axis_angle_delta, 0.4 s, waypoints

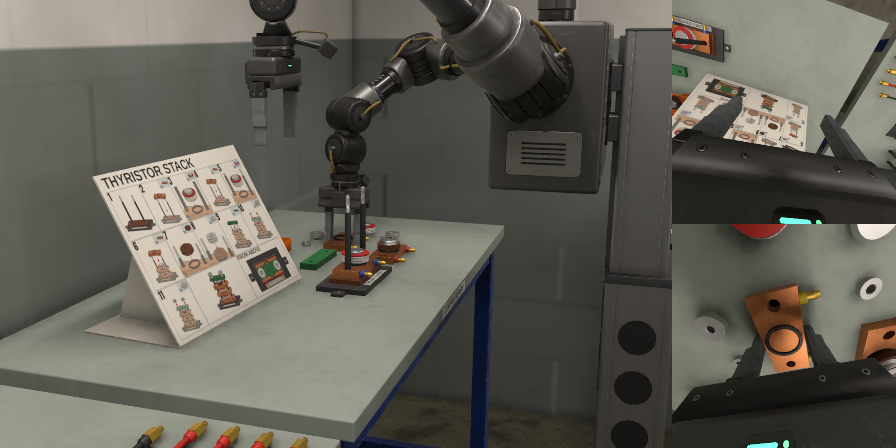R 530 -272 15, 0 11 -99, -100 2 0, 54. L 449 311 328, 0 0 -100, 0 100 0, 110. Base. Camera -77 1574 487, 31 -92 -22, -95 -32 0

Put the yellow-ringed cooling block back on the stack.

right position: 0.0 0.0 2.8; rotation: 0.79 -0.53 -0.30 0.5; gripper: 4.4
left position: 0.0 0.0 0.0
base: 0.0 0.0 0.0
